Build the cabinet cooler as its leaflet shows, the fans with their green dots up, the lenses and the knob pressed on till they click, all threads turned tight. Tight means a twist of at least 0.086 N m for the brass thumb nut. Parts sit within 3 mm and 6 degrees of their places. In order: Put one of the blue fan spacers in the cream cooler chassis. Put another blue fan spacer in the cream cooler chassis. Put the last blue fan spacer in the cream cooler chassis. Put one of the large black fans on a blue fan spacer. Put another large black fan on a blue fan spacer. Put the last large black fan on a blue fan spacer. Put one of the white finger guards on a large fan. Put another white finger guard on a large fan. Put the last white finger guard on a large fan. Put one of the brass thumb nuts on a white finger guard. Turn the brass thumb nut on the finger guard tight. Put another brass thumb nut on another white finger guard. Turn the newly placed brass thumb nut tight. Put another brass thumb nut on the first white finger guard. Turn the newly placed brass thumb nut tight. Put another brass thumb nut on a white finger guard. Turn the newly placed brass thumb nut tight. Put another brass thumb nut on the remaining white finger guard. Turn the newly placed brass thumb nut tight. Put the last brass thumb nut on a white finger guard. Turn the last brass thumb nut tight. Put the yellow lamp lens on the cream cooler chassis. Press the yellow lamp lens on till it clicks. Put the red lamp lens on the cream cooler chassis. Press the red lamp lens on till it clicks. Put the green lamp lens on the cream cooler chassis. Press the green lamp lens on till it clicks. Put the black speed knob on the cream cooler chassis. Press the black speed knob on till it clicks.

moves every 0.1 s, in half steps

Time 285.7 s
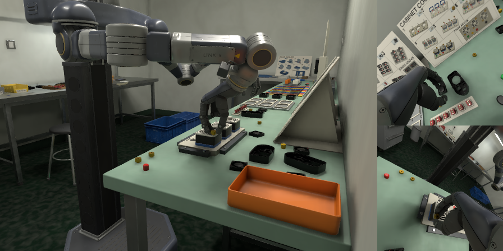C514 R518547426501600501425500566016t515531624i524563626m507562625r490540566l478539559e465493406 L568540554501600500412500547023t515472624i524434626m506434626r490460566l479461559e494524614

hold
Rt500503501i500495500m500496500
R498498499i500494500m500495500
Rt500505500i499494500m500494500
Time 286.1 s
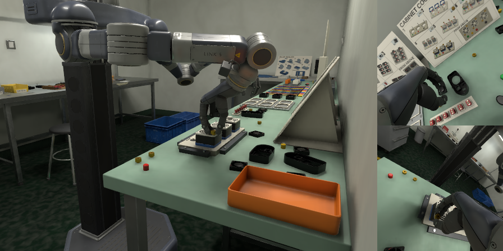C514 R517547426501600500424501565012t515533625i524559626m507560626r490540566l478539559e465492406 L568540554501600500412501547023t515472624i524434626m506434626r490460566l479461559e494524614

Ri499497499m500498499
R498500499500500500500t500508497i499496498m500497498r500500499l501500499
Rt501513495i499494497m499495497r500500497l501500497
R497498501500508500500t501513496i499493498
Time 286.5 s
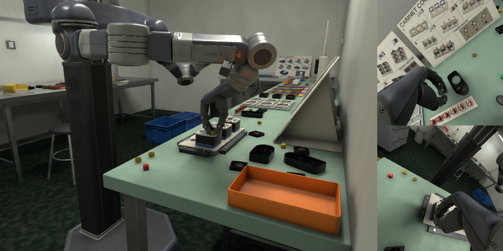C514 R517547426501600500424501565007t515535624i524558625m506558625r490540565l479539558e466492406 L568540554501600500412501547023t515472624i524434626m506434626r490460566l479461559e494524614

R497498501500546500500t501513496m499494498r500500497e472502476
R497498501500586500500i498493498r500500497l501500498
R496498499501606498500l501500498e417518441
R496500499501610498500r500500497l500500498e400512441
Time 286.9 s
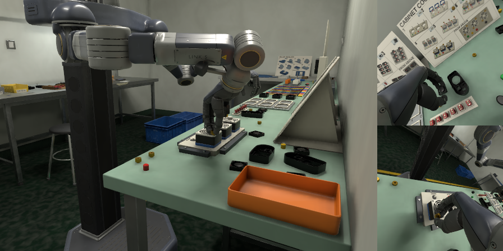C514 R517547426500600499469501595006t515536624i524557626m506557625r490540561l479539555e454494397 L568540554501600500412500547023t515472624i524434626m506434626r490460566l479461559e494524614

R496498499501610498500m500496498r500500497l500500498
R497498501501608498500e399504460
R497498501501608498500t502512496r500501498l500501498e402488470
R497498501501606498500t502509497i499494498m500497499e414464478
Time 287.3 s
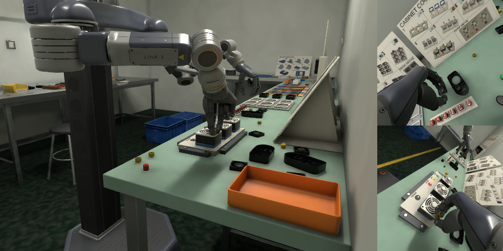C514 R517547426500600499550501587006t514536624i524557626m506557625r491540558l479539553e431494388 L568540554501600500412500547023t515472624i524434626m506434626r490460566l479461559e494524614

R497498501501592498500t502510497e442442490
R497498501501576498500t502511496i499493497m500496498r499501499l500501499e467426499
R497500501500568500500
R497500501500564500500l500501499e496448507
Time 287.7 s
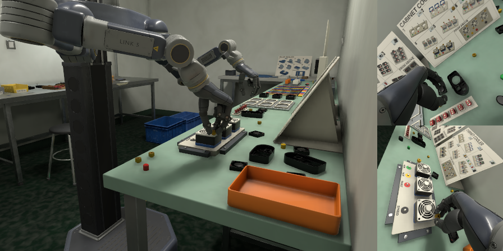C514 R517547426500600500591500541006t515536624i524557625m506557625r490541557l478541552e423479387 L568540554501600500412500547023t515472624i524434626m506434626r490460566l479461559e494524614

R496498502500562500500t502512496m500495497r500501499l500501499e502480504
R496498502500562500500e507504500
R499498502500566500500m500494497r500502499e523508501
R499498502500572500500i498492498
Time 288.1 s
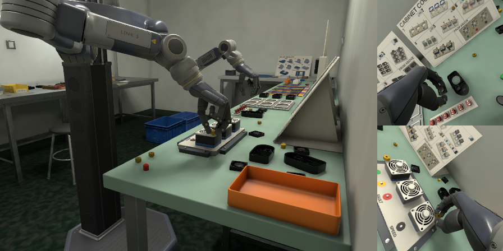C514 R517547426500600501600500494006t514536624i524557625m506558625r490542556l478542551e424477388 L568540554501600500412500547023t515472624i524434626m506434626r490460566l479461559e494524614

R499498502498576499500
R499498502497584501500e577498518
R501498503499598502500
R502498501499608502500e613502543
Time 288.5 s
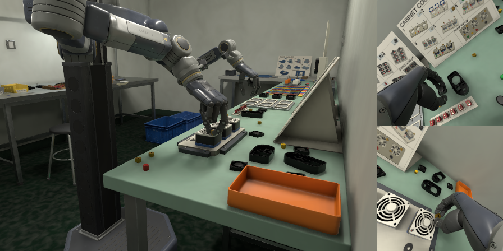C514 R517547426501600501576500435006t514536624i524557626m506558625r490543556l478542551e439478391 L568540554501600500412501547023t515472624i524434626m506434626r490460566l479461559e494524614

R500498500497610501500
R499498502497590501500
R499498502499546502500
hold
